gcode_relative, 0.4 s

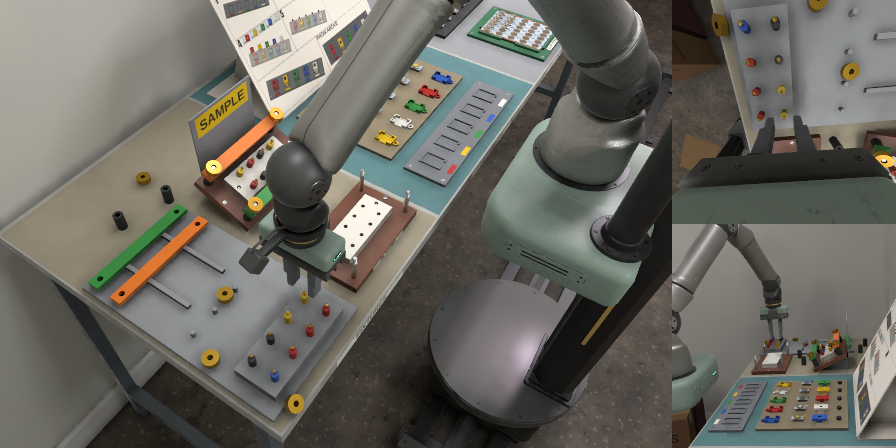R 298 478 75, 0 0 -100, 100 -1 0, 27. Base. Camera 18 841 755, 34 -54 -77, -84 -55 2

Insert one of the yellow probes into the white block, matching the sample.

G91 G1 X0.0 Y0.0 Z-13.5 A0.0 B0.0 C0.0 S26.4
